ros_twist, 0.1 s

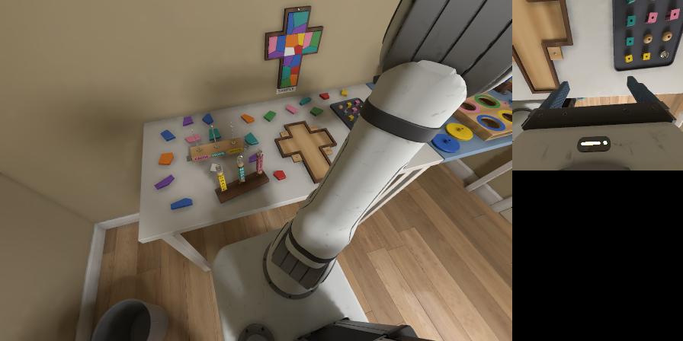R 310 -361 96, 0 0 -100, 0 -100 0, 110. Camera -8 128 558, 54 -18 -82, -31 -95 0

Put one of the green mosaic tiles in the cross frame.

twist: {linear: {x: 0.000, y: 0.000, z: -0.069}, angular: {x: 0.00, y: 0.00, z: 0.00}}
gripper: {position: 0.110}
